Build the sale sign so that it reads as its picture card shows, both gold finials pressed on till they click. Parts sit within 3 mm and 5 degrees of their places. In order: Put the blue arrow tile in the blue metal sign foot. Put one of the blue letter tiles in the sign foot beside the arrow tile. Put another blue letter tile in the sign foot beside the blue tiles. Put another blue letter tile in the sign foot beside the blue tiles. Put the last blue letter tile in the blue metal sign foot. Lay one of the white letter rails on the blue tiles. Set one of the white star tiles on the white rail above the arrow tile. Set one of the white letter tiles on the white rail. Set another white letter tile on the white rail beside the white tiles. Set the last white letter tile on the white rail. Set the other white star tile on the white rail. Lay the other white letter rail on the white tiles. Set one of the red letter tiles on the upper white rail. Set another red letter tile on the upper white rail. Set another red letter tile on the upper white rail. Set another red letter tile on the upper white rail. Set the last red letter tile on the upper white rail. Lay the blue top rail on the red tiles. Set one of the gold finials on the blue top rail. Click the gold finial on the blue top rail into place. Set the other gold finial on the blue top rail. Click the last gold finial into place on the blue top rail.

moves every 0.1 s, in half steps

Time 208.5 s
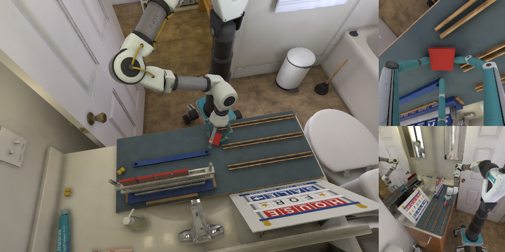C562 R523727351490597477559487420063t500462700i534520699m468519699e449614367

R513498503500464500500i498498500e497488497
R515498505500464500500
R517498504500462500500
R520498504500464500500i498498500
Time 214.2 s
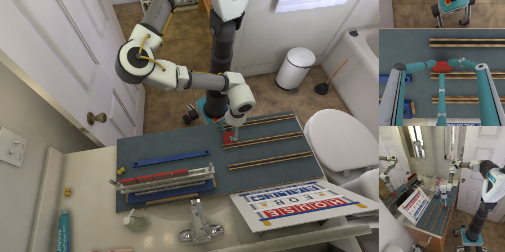C562 R541715356499600508593504464032t500478700i520511700m481511699e461601357

R508492457532500506500t500503499i496501500
R509496455530500505500t500504499
R508500457530500505500
R506504463529500503500i495502500
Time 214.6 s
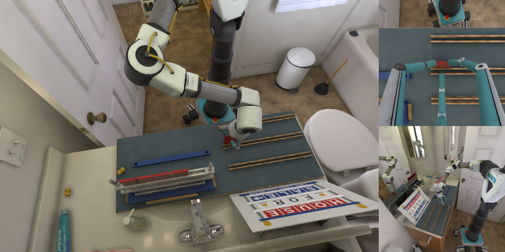C562 R542713349495596528593514466031t500479699i520511699m481511699e469599354

R506504471524500502500
R503490484514500502500i495502500
R503476497506502502500i498501500
R499470504496512505500t500499500i500499500m501499500e487480500
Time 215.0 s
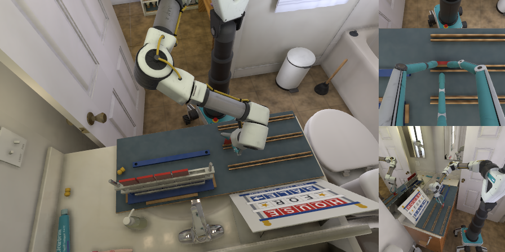C562 R542713346495592538593519467027t500481699i516512699m481511699e474600353

R499474507490522505500i502498500e477476502
R498484509488532505500t500498500
R499492510485538505500
R498496509485540505500
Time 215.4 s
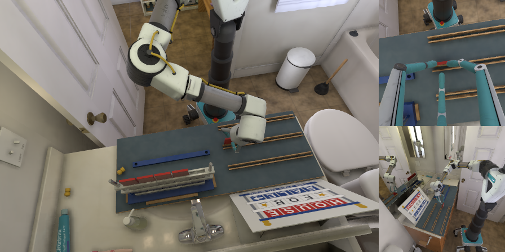C562 R542709346498594533585519451028t500479699i517510699m482510699e469597354

R499496510485540505500
R499498510485540505500
R501496508485540505500
R501496508485540505500
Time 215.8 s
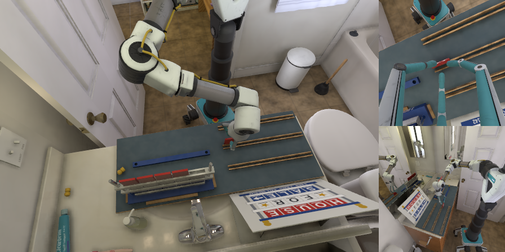C562 R542709347501597524569516430028t500479699i517510699m482510699e464596355

R501496508485540505500
R499498510485540505500e481496507
R499498510485540505500
R502498510485540505500
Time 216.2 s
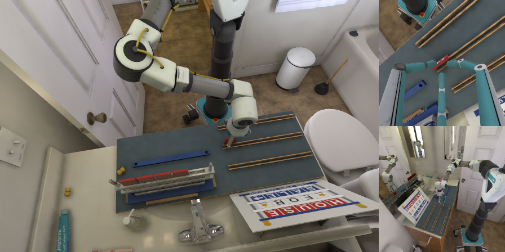C562 R542709347503599514549511414028t500479699i517510699m482510699e461595357

R502498510485540505500
R501498508485540505500
R501496508485540505500
R502496507488532505500
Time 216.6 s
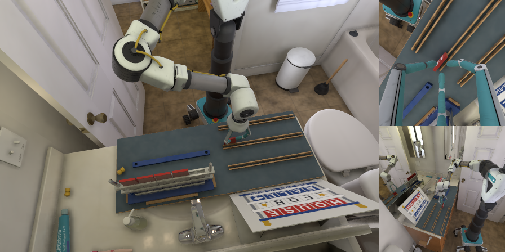C562 R542709347502600505527504404028t500479699i517510699m482510699e459597357

R502496507489524504500
R502498504493514502500
hold
R500498503500502500500
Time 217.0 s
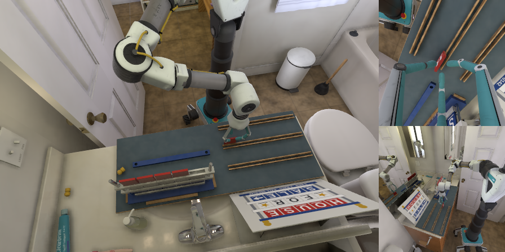C562 R542709348500600500516500401028t500479699i517510699m482510699e459598358

hold
hold
hold
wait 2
R497516503
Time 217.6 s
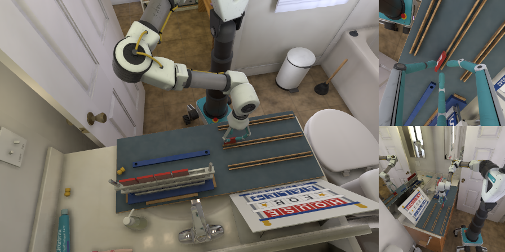C562 R542709348500600500516500401028t500479699i517510699m482510699e459598358

R495536503e502512501
R492550503
R492548503499502502500
R496532505
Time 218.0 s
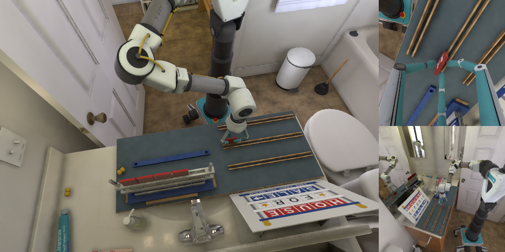C562 R541716348500600500515500401028t500479699i517510699m482510699e460601358

hold
hold
Rt500502500i498498500m502499500
Rt500507500i496497500m504498500
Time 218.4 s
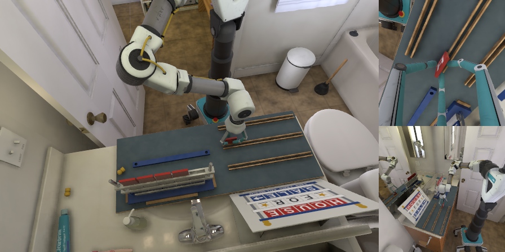C562 R540718348500600500515500401025t500480699i516509699m483509699e461602358

Rt500509500m504498500
Rt500504500i496498500m504498500
Rt500503500i496498500m504498500
Rt500500501i499500500m501500500
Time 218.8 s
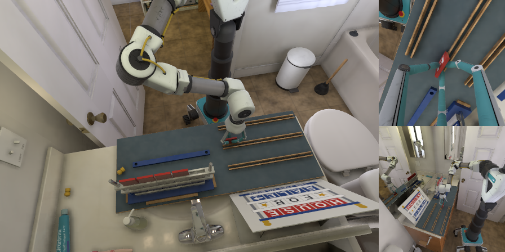C562 R540718348500600500515500401014t500487699i511507699m488507699e461602358

R500498503t500517494i480488491m520488491
Rt500532485i462478478m538478478
R500494503t500535482i461476475m539476476
R502472501t500528487i473480484m526480484
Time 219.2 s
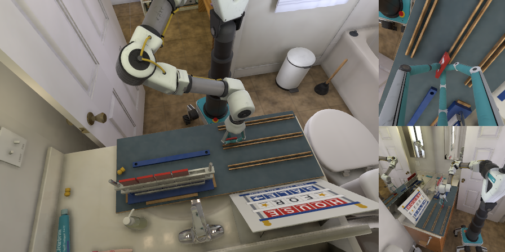C562 R540718348500600500515500401002t500491697i504506696m496506696e461602358

R500446500t500524489i477480486m522481486
R487414494t500523490i479480487m520481488
R470394483t500522491i480481488m519481489e453440512
R446392467i480481488
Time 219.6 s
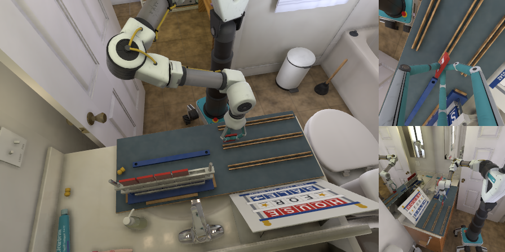C562 R537703346500600499515499401002t500490698i504505697m496505696e456596359

R427400456502500501500t500523490
R415410449i481481488
R410414445m518481489
R409416443i482480488
